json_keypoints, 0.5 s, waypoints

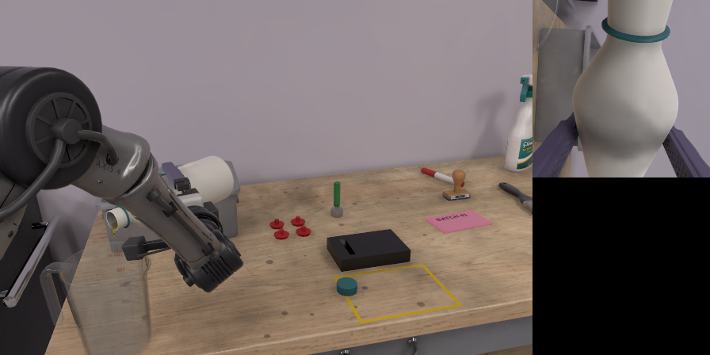R 456 -116 200, 98 21 -1, 1 -1 100, 77. Camera -249 -156 487, 92 -15 -36, -18 -98 -5
{"arm": {"points": [339.0, -141.0, 201.1, 455.7, -115.3, 151.4, 457.0, -116.3, 248.1]}}

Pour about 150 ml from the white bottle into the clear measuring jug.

{"arm": {"points": [339.0, -139.7, 204.1, 456.7, -115.1, 162.0, 455.8, -114.0, 248.0]}}
